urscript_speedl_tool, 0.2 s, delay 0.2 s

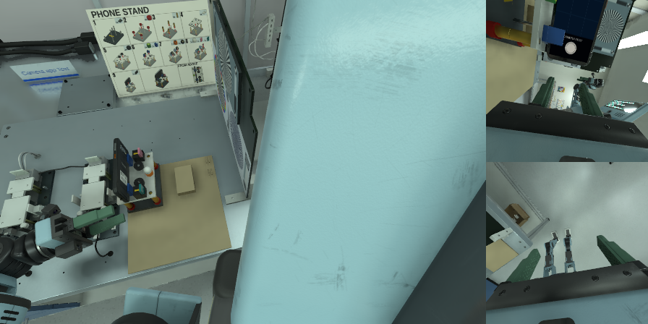R 361 342 206, 0 100 0, 99 0 -12, 110. L -271 513 147, 90 1 44, 1 -100 0, 48. Base. Camera 655, 3 87 50, 100 -4 0

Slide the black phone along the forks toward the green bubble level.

speedl(in_tool([0.000, 0.000, 0.000, 0.00, 0.00, 0.00]), a=5) # right
rq_move(0) # right
speedl(in_tool([-0.005, 0.136, -0.085, 0.01, -0.04, 0.00]), a=5) # left
rq_move(48) # left
set_base([0.000, 0.000, 0.00])
